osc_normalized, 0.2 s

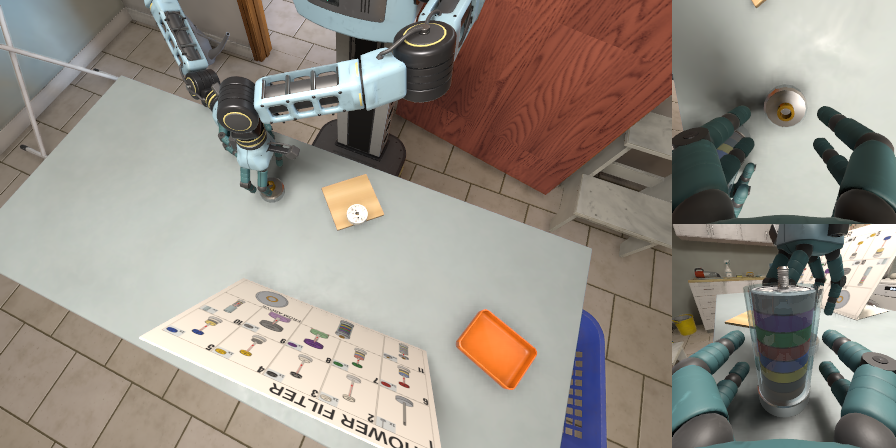R 433 -101 60, 42 90 -7, 91 -42 0, 75, tips 19 -46 131, 19 45 131, -19 46 131, -19 -46 131. L 511 -20 76, 1 0 -100, 98 19 1, 64, tips 19 40 131, 19 -40 131, -19 -40 131, -19 40 131. Base. Camera 794 294 725, -34 -17 -93, -41 91 -1

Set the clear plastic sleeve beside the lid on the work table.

[0.000, 0.000, 0.000, 0.000, 0.000, 0.000, -0.34, 0.000, 0.000, 0.000, 0.000, 0.000, 0.000, 0.000, 0.000, 0.000, 0.000, 0.000, 0.000, -0.023, -0.020, 0.133, 0.005, 0.002, -0.231, -0.14, 0.000, 0.000, 0.000, 0.000, 0.000, 0.000, 0.000, 0.000, 0.000, 0.000, 0.000, 0.000, 0.000, 0.000, 0.000]
